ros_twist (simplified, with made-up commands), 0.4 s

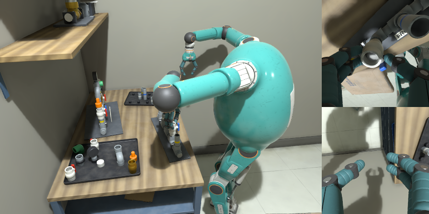R 397 -248 205, 0 0 -100, 87 50 1, 38, tips 0 -28 145, 12 27 147, -12 27 146. L 281 262 131, -4 10 -99, -4 -99 -10, 36, tips 0 24 143, 12 -30 146, -12 -29 146. Base. Camera -93 1102 745, 41 -77 -49, -89 -45 -3

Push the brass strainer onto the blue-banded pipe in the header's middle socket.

right_twist: {linear: {x: 0.000, y: 0.000, z: 0.000}, angular: {x: 0.00, y: 0.00, z: 0.00}}
right_gripper: {position: 0.037}
right_thumb: {thumb_x: 0.000, thumb_y: 0.000, thumb_z: 0.000}
right_index: {index_x: 0.000, index_y: 0.000, index_z: 0.000}
right_middle: {middle_x: 0.000, middle_y: 0.000, middle_z: 0.000}
left_twist: {linear: {x: 0.026, y: 0.076, z: 0.081}, angular: {x: -0.05, y: 0.00, z: 0.02}}
left_gripper: {position: 0.048}
left_thumb: {thumb_x: 0.000, thumb_y: 0.008, thumb_z: 0.005}
left_index: {index_x: 0.000, index_y: 0.004, index_z: 0.000}
left_middle: {middle_x: 0.000, middle_y: 0.000, middle_z: 0.000}
cmd_vel: {linear: {x: 0.000, y: 0.000}, angular: {z: 0.000}}
